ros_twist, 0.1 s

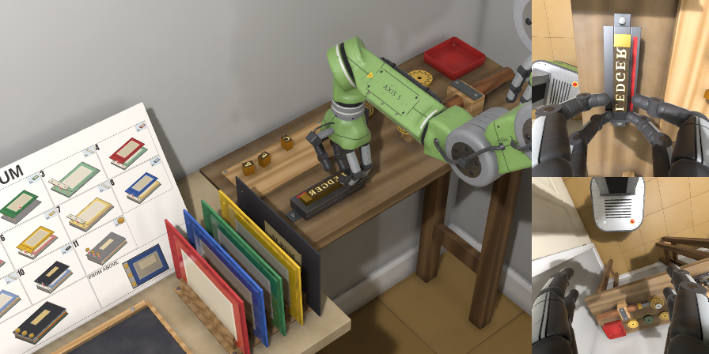R 318 13 241, 0 0 -100, 0 100 0, 126, tips 18 -74 147, 18 74 147, -18 74 147, -18 -74 147. L 452 350 40, -3 7 -100, 95 32 0, 26, tips 18 21 130, 18 -21 130, -18 -17 148, -18 17 148. Base. Camera -685 804 1210, 70 -19 -69, -30 -95 -5

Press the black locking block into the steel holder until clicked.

right_twist: {linear: {x: 0.000, y: 0.000, z: 0.000}, angular: {x: 0.00, y: 0.00, z: 0.00}}
right_gripper: {position: 0.126}
right_thumb: {thumb_x: 0.000, thumb_y: 0.000, thumb_z: 0.000}
right_index: {index_x: 0.000, index_y: 0.000, index_z: 0.000}
right_middle: {middle_x: 0.000, middle_y: 0.000, middle_z: 0.000}
right_ring: {ring_x: 0.000, ring_y: 0.000, ring_z: 0.000}
left_twist: {linear: {x: -0.004, y: -0.002, z: 0.019}, angular: {x: 0.00, y: 0.00, z: 0.00}}
left_gripper: {position: 0.026}
left_thumb: {thumb_x: 0.000, thumb_y: 0.000, thumb_z: 0.000}
left_index: {index_x: 0.000, index_y: 0.000, index_z: 0.000}
left_middle: {middle_x: 0.000, middle_y: 0.000, middle_z: 0.000}
left_ring: {ring_x: 0.000, ring_y: 0.000, ring_z: 0.000}
cmd_vel: {linear: {x: 0.000, y: 0.000}, angular: {z: 0.00}}
